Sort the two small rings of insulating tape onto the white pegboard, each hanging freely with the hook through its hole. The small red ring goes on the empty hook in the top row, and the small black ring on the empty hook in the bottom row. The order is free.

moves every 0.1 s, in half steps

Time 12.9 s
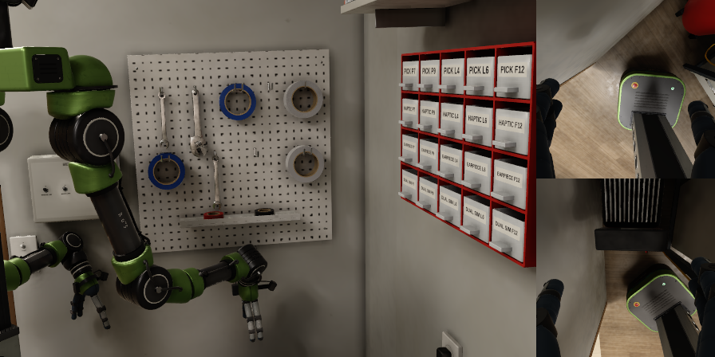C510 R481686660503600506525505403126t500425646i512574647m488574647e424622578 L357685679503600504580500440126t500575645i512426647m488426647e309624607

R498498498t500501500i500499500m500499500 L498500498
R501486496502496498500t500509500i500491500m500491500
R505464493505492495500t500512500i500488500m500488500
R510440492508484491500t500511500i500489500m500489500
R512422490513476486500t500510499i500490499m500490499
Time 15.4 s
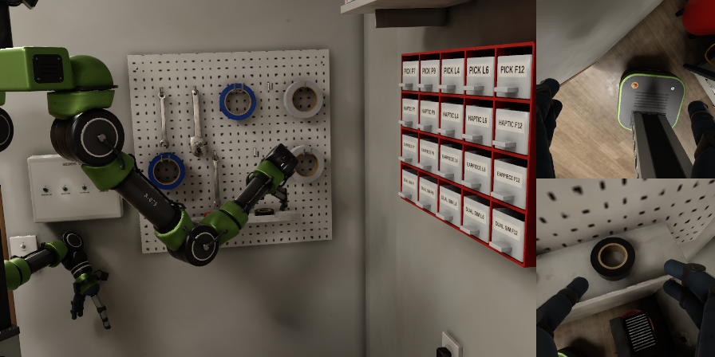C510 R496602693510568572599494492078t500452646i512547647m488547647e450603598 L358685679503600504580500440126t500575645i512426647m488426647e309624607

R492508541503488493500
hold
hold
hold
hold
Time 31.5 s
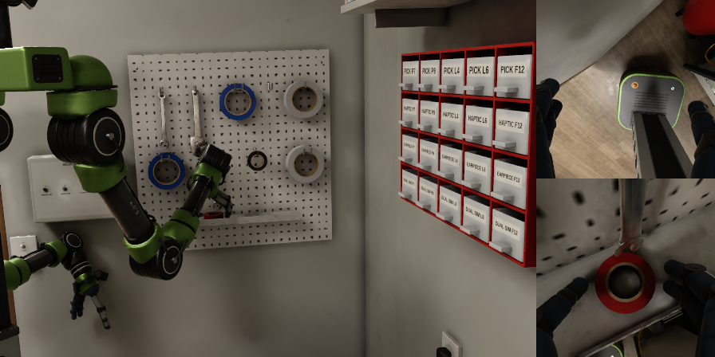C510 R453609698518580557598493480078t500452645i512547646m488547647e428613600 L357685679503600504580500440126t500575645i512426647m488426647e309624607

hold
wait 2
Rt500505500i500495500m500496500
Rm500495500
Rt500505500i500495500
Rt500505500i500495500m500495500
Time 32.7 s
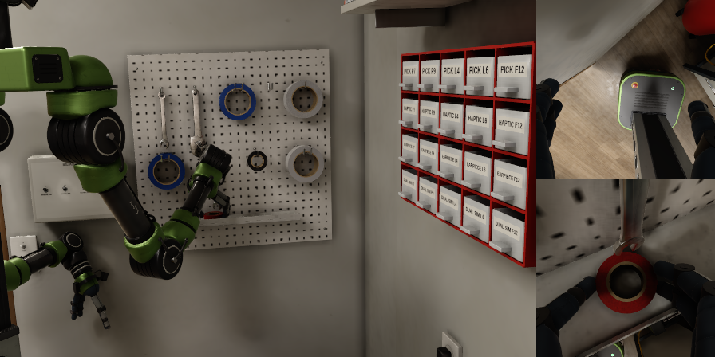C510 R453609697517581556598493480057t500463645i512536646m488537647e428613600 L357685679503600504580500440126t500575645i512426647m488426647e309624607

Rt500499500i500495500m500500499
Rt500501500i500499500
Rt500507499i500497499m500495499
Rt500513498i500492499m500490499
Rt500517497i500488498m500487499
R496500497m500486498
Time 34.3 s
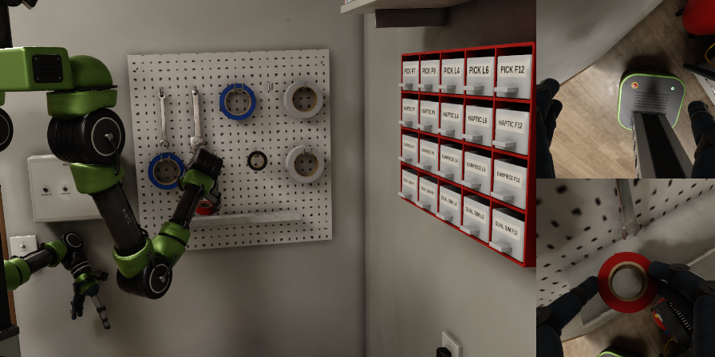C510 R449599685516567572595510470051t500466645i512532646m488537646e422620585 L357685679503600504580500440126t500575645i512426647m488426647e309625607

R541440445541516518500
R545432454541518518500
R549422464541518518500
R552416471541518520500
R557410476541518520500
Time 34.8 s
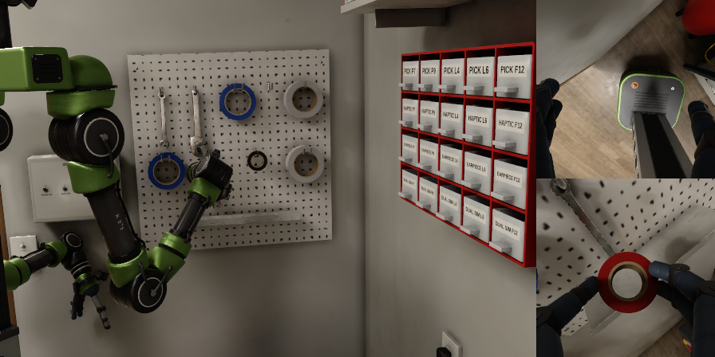C510 R459584676518545588588533465051t500466645i512532646m488537646e421623575 L357685679503600504580500440126t500575645i512426647m488426647e310625607

R559404480541518518500
R561400487541518518500
R563396491541518518500
R564394496541518518500
R565394500541518518500
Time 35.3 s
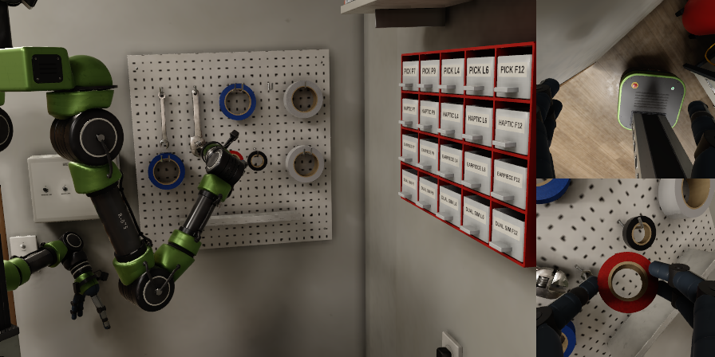C510 R473562674525520595577555468051t500466645i512532646m488537646e427622576 L357685679503600504580500440126t500575645i512426647m488426647e309625607

R566390504541518518500
R568390507541518518500
R567388511541518520500
R566386514541518518500
R567386521541518518500
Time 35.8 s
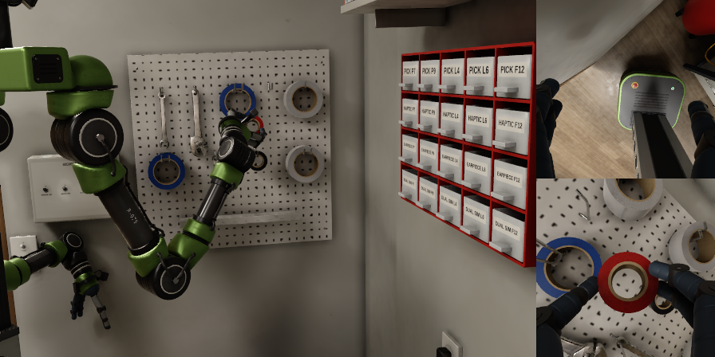C510 R488538676536496593564574478051t500466645i512532646m488537646e436617583 L357685679503600504580500440126t500575645i512426647m488426647e309625607

R566388527541518518500
R559396533537516517500
R550408538534516516500
R536430535526512511500
R523452531519510508500
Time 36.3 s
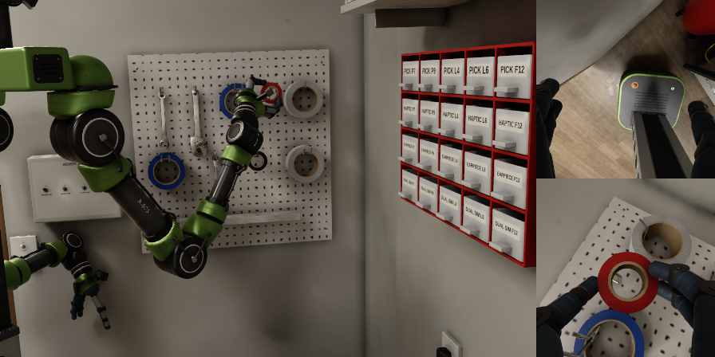C510 R502516683548478585552585492051t500466645i512532646m488537646e444609595 L357685679503600504580500440126t500575645i512426647m488426647e309624607

R511474518511506504500
hold
hold
hold
hold
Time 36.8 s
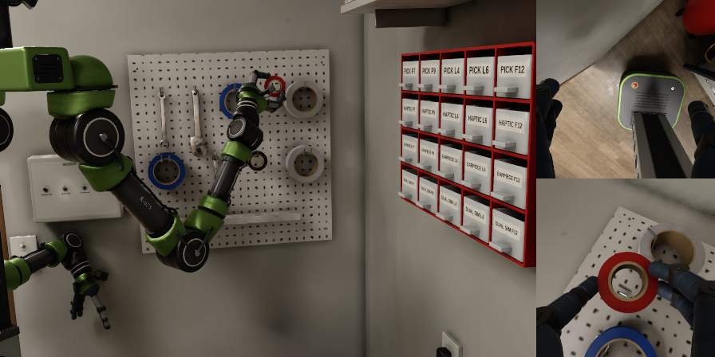C510 R503513686551475582550586495051t500466645i512532646m488537646e444607598 L357685679503600504580500440126t500575645i512426647m488426647e309624607

hold
hold
R496498499
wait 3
R494496511498494500500
R493496525496488499500
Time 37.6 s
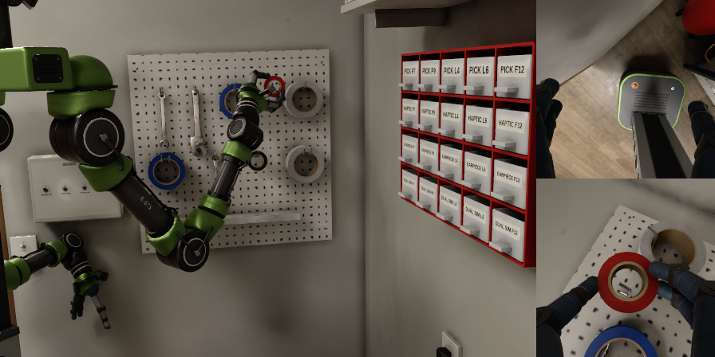C510 R503513687549475583551586496051t500466645i512532646m488537646e444607598 L357685679503600504580500440126t500575645i512426647m488426647e309624607

R493496537496488499500
R492498541
R490498543498496500500
R490498543
R491502539
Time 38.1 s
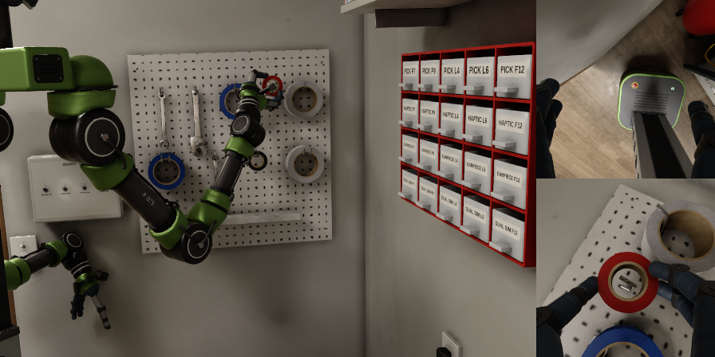C510 R502513697545477586551586496051t500466645i512532646m488537646e446604603 L357685679503600504580500440126t500575645i512426647m488426647e309624607

R492508533
R494514523
R495520513
R497522507
R498522502
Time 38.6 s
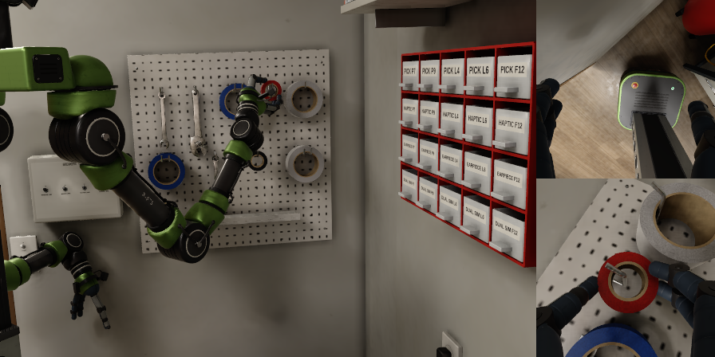C510 R501517701545477586551586496051t500466645i512532646m488537646e444604604 L357685679503600504580500440126t500575645i512426647m488426647e309624607

R498514500
hold
hold
hold
Rt500511499i500492499m500487498
Rt500504500i500497500m500496500
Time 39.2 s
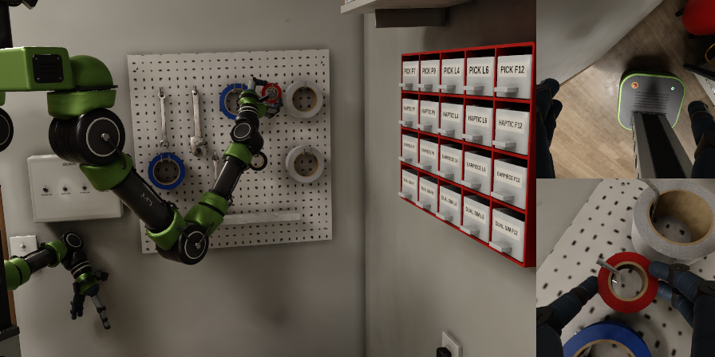C510 R501519702545477586551586496051t500466645i512532646m488537646e443604604 L357685679503600504580500440126t500575645i512426647m488426647e309624607

R499500496t500499500i500501500m500501500
Rt500498500i500503500m500502500
Rt500497500i500504500m500503500
Rt500496500i500505500m500504500
Rt500488500i500514500m500512500
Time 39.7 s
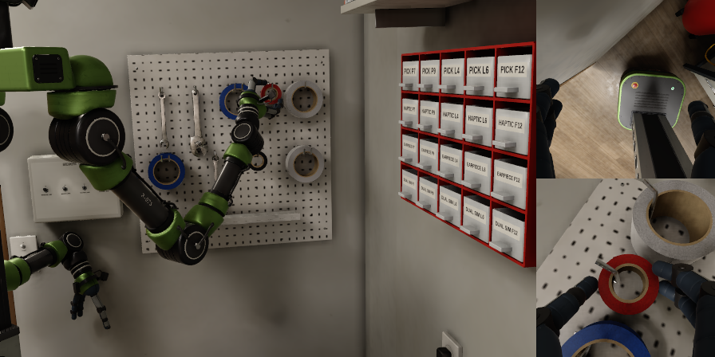C510 R501519701545477586551586496060t500462645i512536647m488541647e443605603 L357685679503600504580500440126t500575645i512426647m488426647e309624607

Rt500480500i500521500m500519500
Rt500475500i500526500m500524500
Rt500473500i500527500m500521500
Rt500480500i500516501m500514500
Ri500511499m500509499
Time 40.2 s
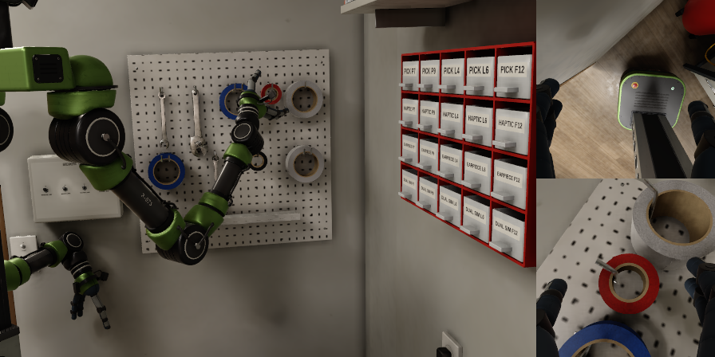C510 R501519701545477586551586496126t500427646i512570647m488571647e443605603 L357685679503600504580500440126t500575645i512426647m488426647e309624607

hold
Ri500503499
Rm500501500
hold
R497498495
R497496483
R500496467
R502496445
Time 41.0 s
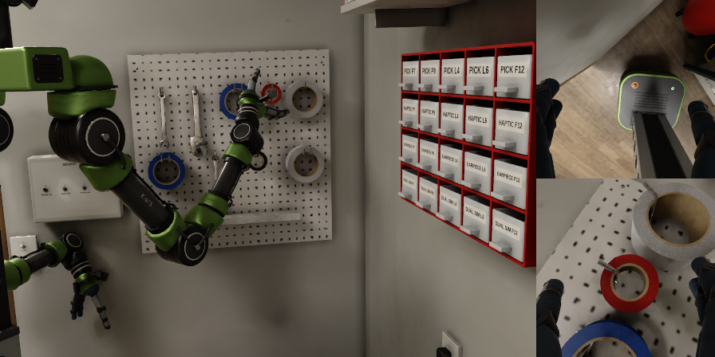C510 R501519700545477586551586496126t500425646i512574647m488574647e443605602 L357686679503600504580500440126t500575645i512426647m488426647e309624607

R505498428
R507500408
R508500394
R507500385
R504502383
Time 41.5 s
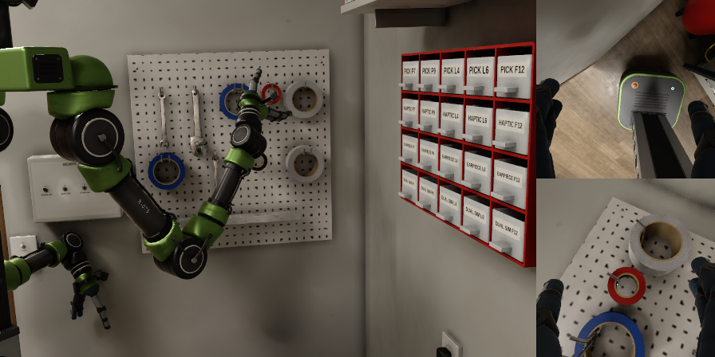C510 R503519681545477586551586496126t500425646i512574647m488574647e443610593 L357685679503600504580500440126t500575645i512426647m488426647e309624607

R501502394
R499504408
R497502430
R497502449
R497500471
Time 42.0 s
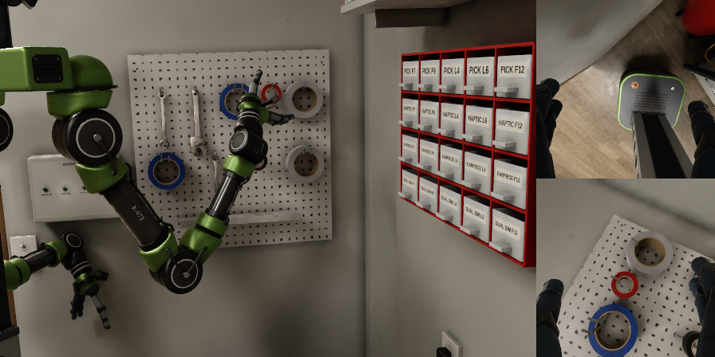C510 R503520662545477586551586496126t500425646i512574647m488574647e442615583 L357685679503600504580500440126t500575645i512426647m488426647e309625607

hold
R497498495
hold
hold
hold
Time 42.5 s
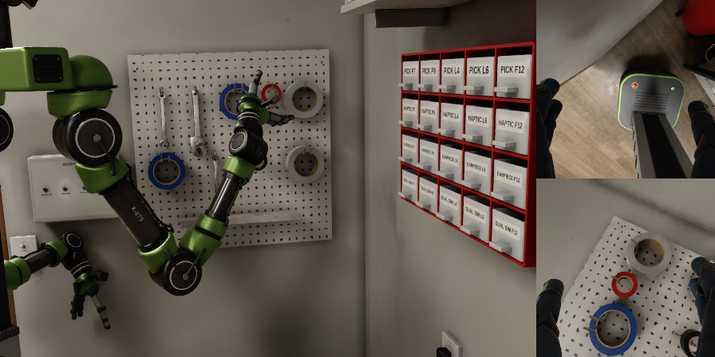C510 R503520660545477586551586496126t500425646i512574647m488574647e442615582 L357685679503600504580500440126t500575645i512426647m488426647e309625607

hold
hold
hold
hold
hold
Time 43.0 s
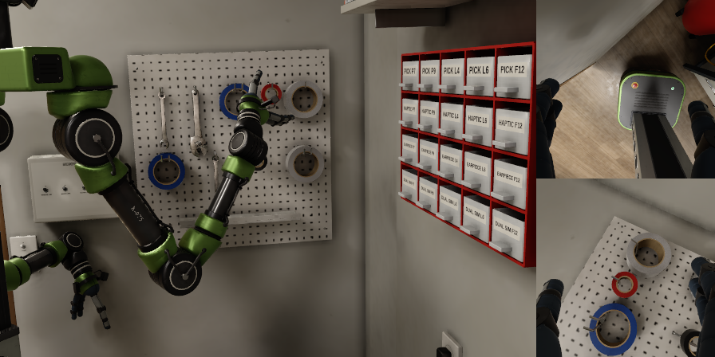C510 R503520660545477586551586496126t500425646i512574647m488574647e442615582 L357685679503600504580500440126t500575645i512426647m488426647e309625607

done
